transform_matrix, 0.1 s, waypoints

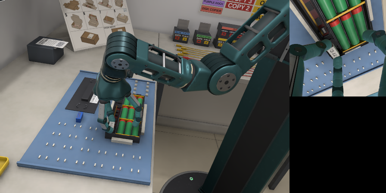R 467 -217 869, -8 14 -99, 14 98 13, 52, tips 0 -22 153, 49 28 153, -22 13 154. Base. Camera 769 194 1296, -59 -60 -54, -77 62 14
matrix: -0.987 0.138 -0.079 0.467 0.126 0.982 0.144 -0.217 0.098 0.132 -0.986 0.869; gripper: 0.052; thumb: 0.000 -0.022 0.153; index: 0.049 0.028 0.153; middle: -0.022 0.013 0.154
base: 0.000 0.000 0.000

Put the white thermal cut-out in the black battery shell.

matrix: -0.987 0.139 -0.080 0.467 0.126 0.982 0.143 -0.217 0.098 0.131 -0.986 0.869; gripper: 0.059; thumb: 0.000 -0.030 0.153; middle: -0.025 0.014 0.154
